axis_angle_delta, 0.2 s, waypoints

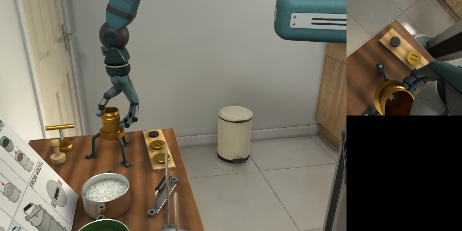R 572 145 977, 49 32 -81, -68 -44 -59, 56, tips 9 11 124, 24 82 125, 7 81 125. Base. Camera 61 868 1371, 37 -83 -41, -92 -39 -3

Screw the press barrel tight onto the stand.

position: 0.2 -0.3 -0.1; rotation: 0.11 -0.58 -0.81 0.9; gripper: 4.1; thumb: 1.8 2.4 -0.3; index: -0.2 -1.0 -0.1; middle: -0.1 -1.0 -0.2
base: 0.0 0.0 0.0
